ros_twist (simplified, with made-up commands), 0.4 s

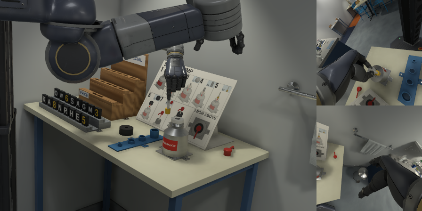R 491 63 435, 0 0 -100, 100 0 0, 96, tips 15 -12 123, 21 106 124, 4 106 125, -13 107 122, -28 104 102. L 437 333 214, 0 0 -100, 17 99 0, 0, tips 15 -36 124, 16 -55 126, 6 -45 64, -10 -41 57, -22 -41 52. Base. Camera 68 -1006 589, 23 93 -29, 97 -21 8

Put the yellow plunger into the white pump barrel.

right_twist: {linear: {x: 0.000, y: 0.000, z: 0.000}, angular: {x: 0.00, y: 0.00, z: 0.00}}
right_gripper: {position: 0.096}
right_thumb: {thumb_x: 0.000, thumb_y: 0.000, thumb_z: 0.000}
right_index: {index_x: 0.000, index_y: 0.000, index_z: 0.000}
right_middle: {middle_x: 0.000, middle_y: 0.000, middle_z: 0.000}
right_ring: {ring_x: 0.000, ring_y: 0.000, ring_z: 0.000}
right_little: {little_x: 0.000, little_y: 0.000, little_z: 0.000}
left_twist: {linear: {x: 0.073, y: -0.083, z: 0.009}, angular: {x: 0.00, y: 0.00, z: 0.00}}
left_gripper: {position: 0.000}
left_thumb: {thumb_x: 0.000, thumb_y: 0.000, thumb_z: 0.000}
left_index: {index_x: 0.000, index_y: 0.000, index_z: 0.000}
left_middle: {middle_x: 0.000, middle_y: 0.000, middle_z: 0.000}
left_ring: {ring_x: 0.000, ring_y: 0.000, ring_z: 0.000}
left_little: {little_x: -0.001, little_y: -0.004, little_z: -0.003}
cmd_vel: {linear: {x: 0.000, y: 0.000}, angular: {z: 0.000}}
